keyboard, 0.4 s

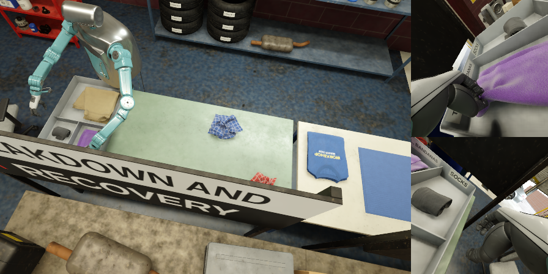R -1074 1470 941, -1 100 -3, -40 -3 -92, 46, tips 15 16 125, 21 77 125, 4 77 125. L -697 1539 646, -5 100 -2, 93 5 36, 0, tips 19 -42 122, 24 -57 125, 5 -56 125. Base. Camera 1585, 4 89 46, 100 -5 0

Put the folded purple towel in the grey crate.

R> x1 L> d4 f10 s2 l1
